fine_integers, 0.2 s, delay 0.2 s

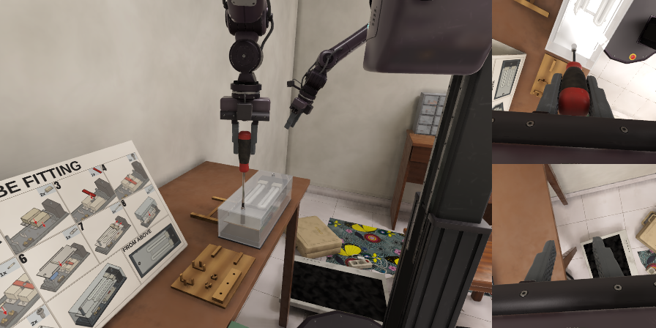R 348 -435 204, 42 -6 -90, -25 -97 -5, 46. L 391 111 255, 0 0 -100, -98 -22 -1, 29. Base. Camera 216 727 454, 25 -90 -35, -96 -27 2
34819,-43526,20389,30301,-3979,6850,4553,39096,11112,25530,-24495,19587,-32,2919,0,0,0

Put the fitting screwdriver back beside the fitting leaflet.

35534,-36273,20551,31980,-353,8392,4853,39728,11278,27809,-25614,18560,-238,1986,0,8,0
